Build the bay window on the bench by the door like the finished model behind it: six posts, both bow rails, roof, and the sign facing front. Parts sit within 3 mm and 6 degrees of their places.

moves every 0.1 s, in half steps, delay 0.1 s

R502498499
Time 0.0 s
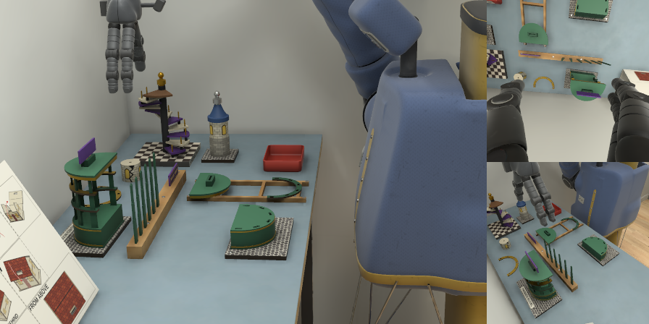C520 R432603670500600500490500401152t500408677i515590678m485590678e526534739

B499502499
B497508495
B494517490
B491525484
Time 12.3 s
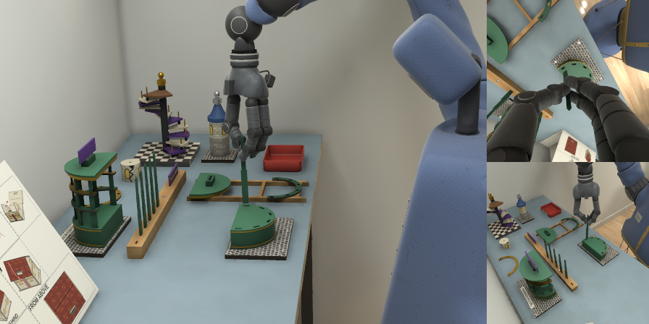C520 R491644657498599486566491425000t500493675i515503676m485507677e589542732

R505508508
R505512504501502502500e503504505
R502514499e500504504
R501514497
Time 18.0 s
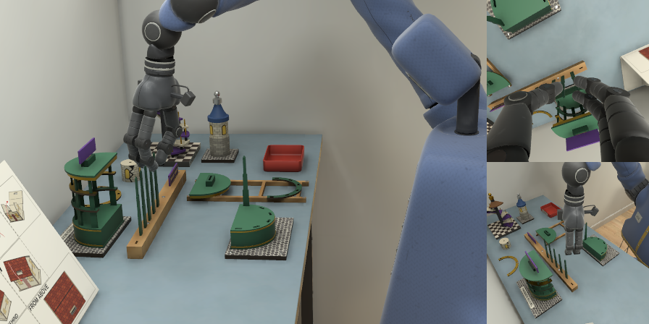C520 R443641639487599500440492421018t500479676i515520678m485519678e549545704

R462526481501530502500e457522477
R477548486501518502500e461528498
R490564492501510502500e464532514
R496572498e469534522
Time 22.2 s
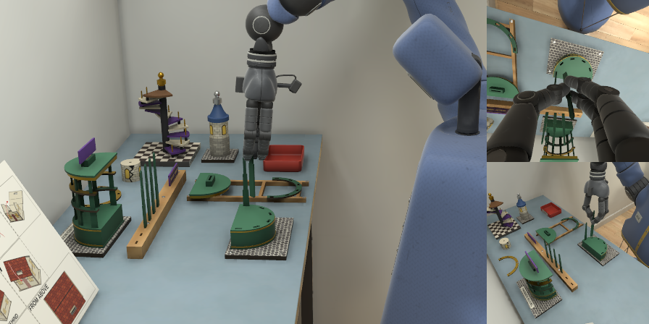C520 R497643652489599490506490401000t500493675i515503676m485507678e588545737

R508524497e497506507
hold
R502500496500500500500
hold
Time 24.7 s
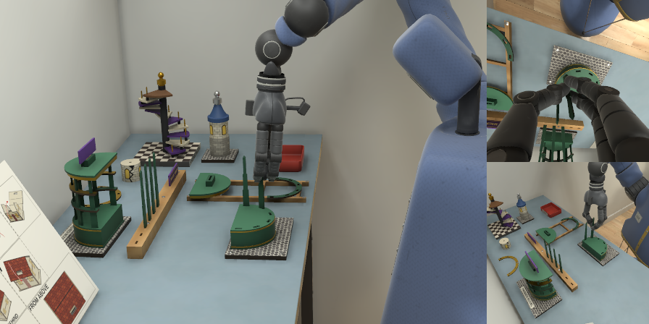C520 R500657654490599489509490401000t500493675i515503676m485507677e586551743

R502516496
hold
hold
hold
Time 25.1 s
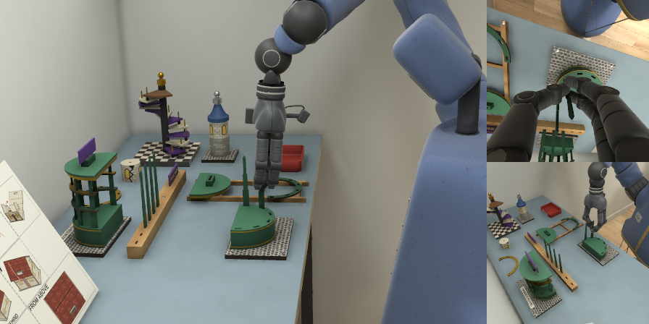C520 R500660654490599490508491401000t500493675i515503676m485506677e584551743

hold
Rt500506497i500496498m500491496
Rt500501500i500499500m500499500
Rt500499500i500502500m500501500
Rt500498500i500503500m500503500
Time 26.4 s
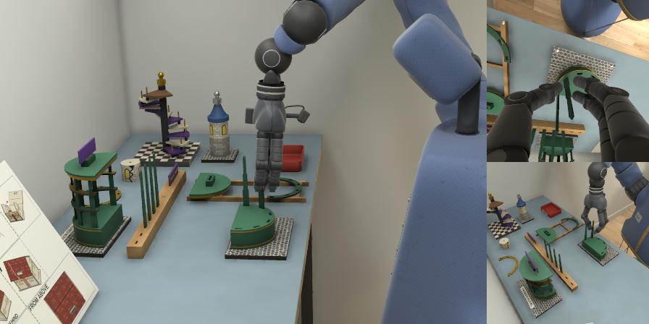C520 R500660654490599490509491401017t500479676i515518678m485520678e584551743

R501442497
R501422497e538478485
R485420495500506500500e527474476
R460436490500516500500e496476467
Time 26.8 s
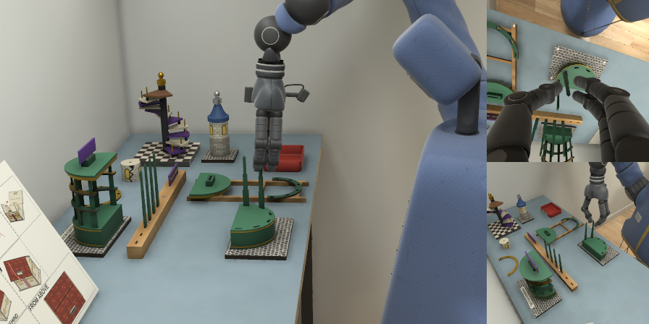C520 R500647654490599490508490401018t500479676i515519678m485520678e590548741

R436462488502526499500e463482464
R422486488502534499500e443490463
R419500487500536500500e437498464
R416502487500536500500e435500465
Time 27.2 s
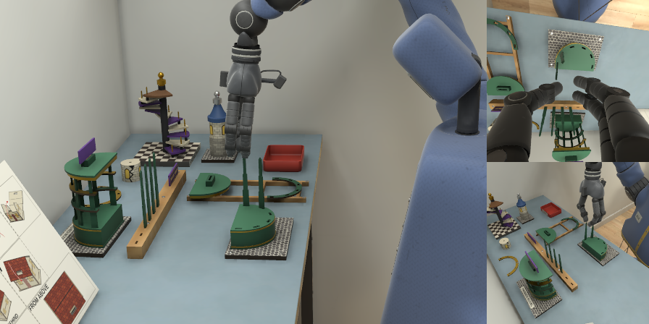C520 R485640652489599492487491401018t500479676i515519678m485520678e583543733

R419500487501536502500e436502462
R418500486501536502500e438502461
R420500486501534502500
R419500487501536502500
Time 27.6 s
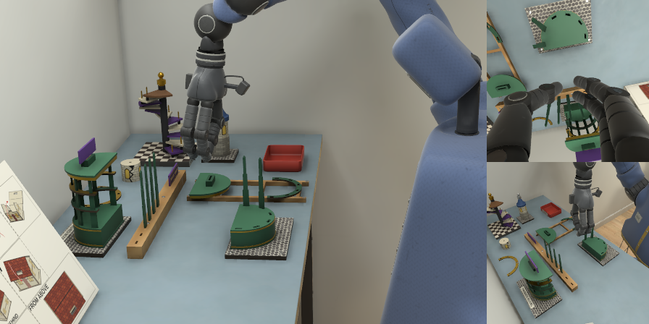C520 R467641649488599495461491408018t500479676i515519678m485520678e569543723

R416500487501536502500
R418502486501536502500
R418504486502536503500e439510449
R420508486502534503500e441512448
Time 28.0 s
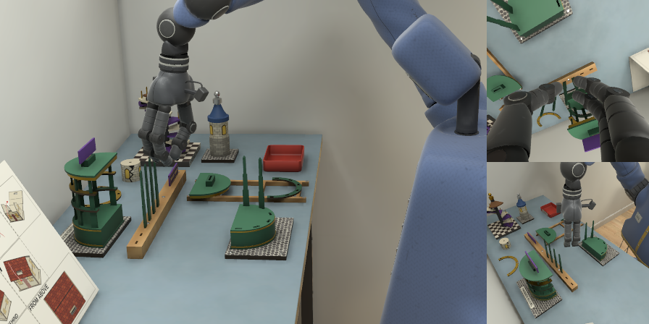C520 R448641647487599499437491423018t500479676i515519678m485520678e554545713

R439524489501526502500
R465550494501514502500
R487566499501506502500
R499570498e472532523
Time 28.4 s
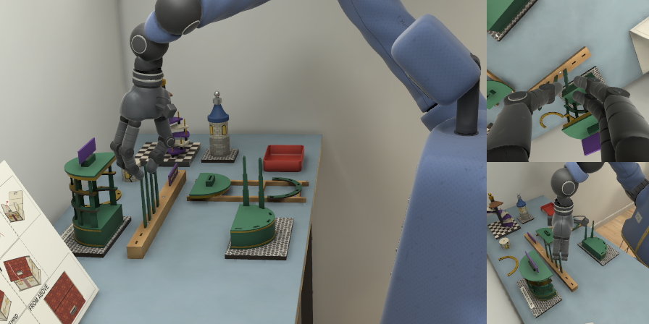C520 R437649646487599502425492434018t500479676i515519678m485520678e543549705

R502560496e480526520
R502544496e484522515
R502528496e489516512
hold
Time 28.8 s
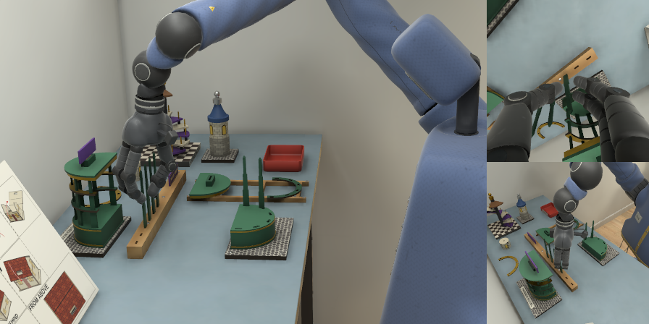C520 R437662646487599502425491434018t500479676i515519678m485520678e538555709

hold
hold
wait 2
Rt500504500i500496500m500495500
R499498498
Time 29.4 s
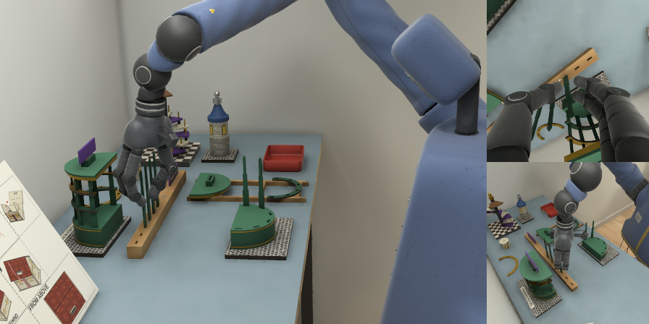C520 R437662646486599502425491434018t500479676i515519678m485520678e537556710

Rt500504500i500496500
Rt500504500i500495500m500495500
Rt500504500m500495500
Rt500504500i500495500m500495500
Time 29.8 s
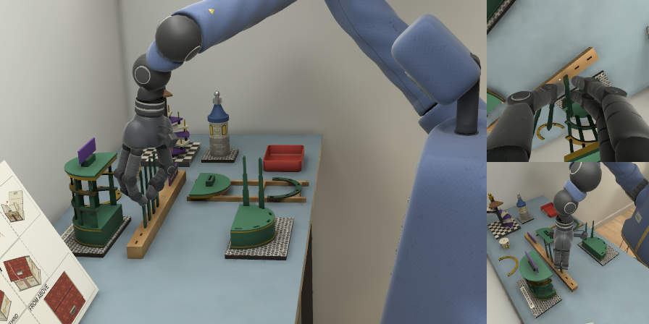C520 R437662646487599502425491434008t500484676i515515678m485514678e537556709

Rt500504500i500495500m500495500
Rt500504500i500495500m500495500
Rt500504500i500496500
Rt500503499i500498499m500497499
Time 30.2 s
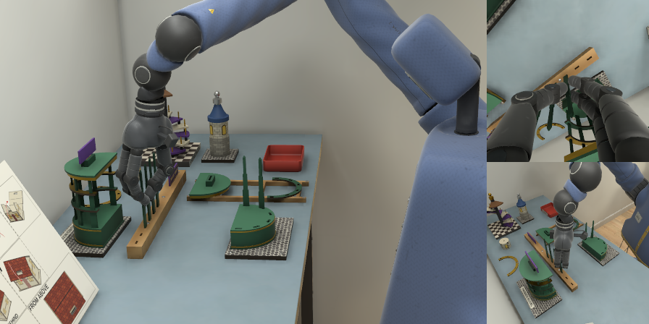C520 R437662646486599502425491434000t500488676i515509678m485509678e537556709

R501486497t500509496i500494497m500492496
R501466497t500515492i500489494m500487493
R502438496t500516492i500489495m500486493
R502416496t500515492i500490495m500485493e528468477
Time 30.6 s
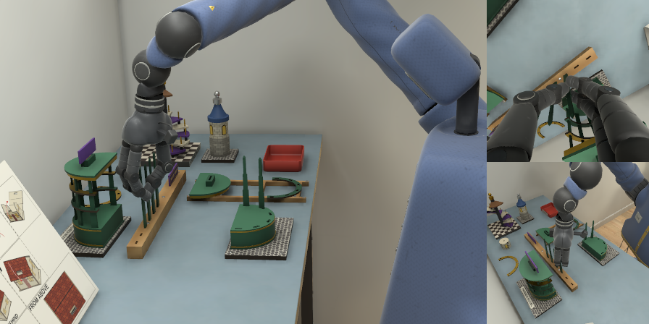C520 R437659646487599502425491434000t500492675i515504676m485507678e538554709

R524416497500498500500e541464486
R558438494500492500500e552468512
R587466495500488500500i500491496e561476537
R601486495500486500500e563484548
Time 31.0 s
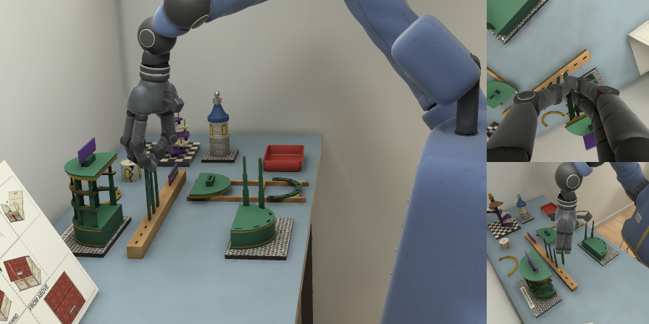C520 R443643645486599501427491432000t500493675i515503675m485507677e548547708

R608496495499486498500e562492553
R609500493501484497500e561496551
R609500493501484497500e563496550
R607500494499486498500e562498549
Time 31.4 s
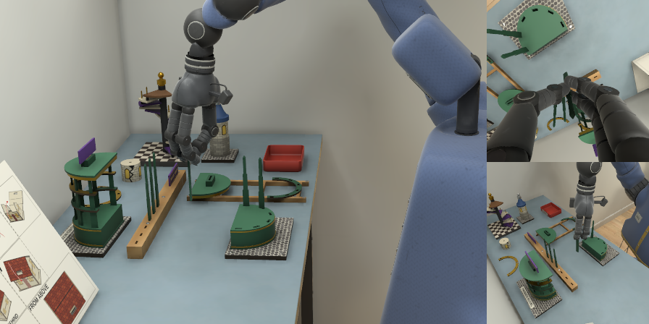C520 R466641645485599500435490424000t500493675i515503676m485507677e563544719

R609498493499486498500e562500549
R607500494501484497500e561504544
R598504495501486497500e554506541
R581512494501488497500e542510537
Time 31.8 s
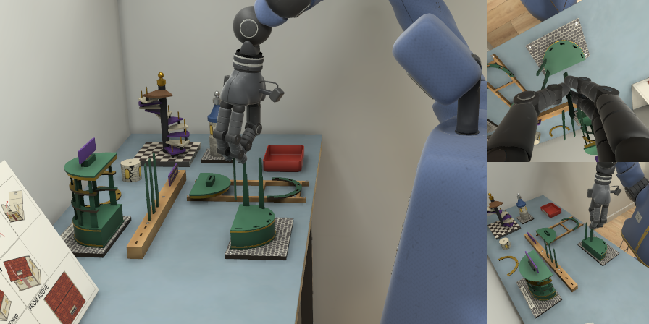C520 R490641644485599499444490418000t500493675i515503676m485507677e577543728

R556520495498492497500e523512528
R528530496e501514521
R510524496e490512514
R502512496e493508507
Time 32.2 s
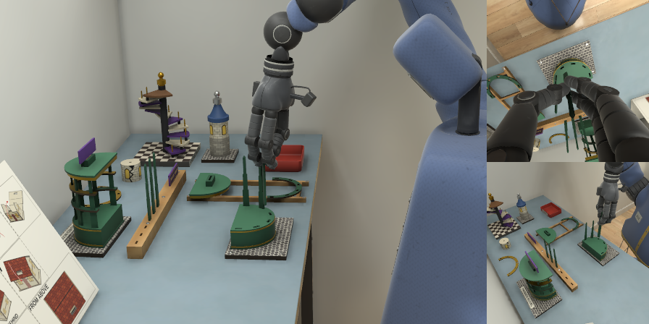C520 R502646644486599497449490415000t500493675i515503676m485507677e583545734

Re498504504
hold
hold
hold
R504500500501500502500
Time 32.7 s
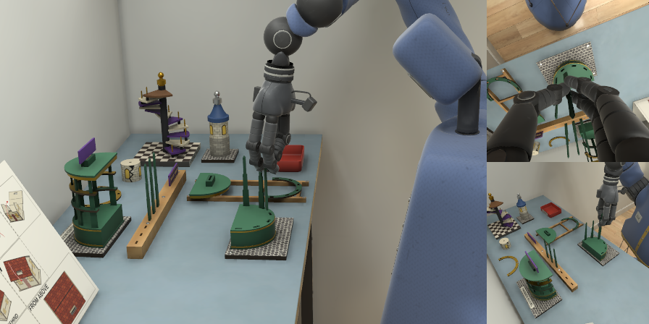C520 R502647644486599497449490415000t500493675i515503676m485507677e582545734

R510504501
R513506501
R510508501
R506510498
